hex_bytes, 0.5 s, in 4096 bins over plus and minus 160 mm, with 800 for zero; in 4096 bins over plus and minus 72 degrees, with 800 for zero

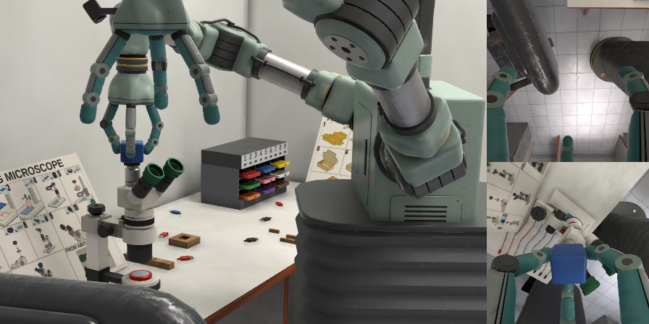R -212 290 1469, -2 100 0, 91 2 -41, 43, tips 0 -30 146, 29 15 146, -22 12 145. L -106 132 929, 1 100 0, 0 0 100, 142, tips 0 82 147, 71 -41 147, -71 -41 147. Base. Camera 638, 0 21 98, 100 -2 0

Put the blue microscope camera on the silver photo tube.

7F88007FC7FC801D2BCDD80D8088017F58057F37F480780C8017FC802800800800000800800800800800800800800800800800800
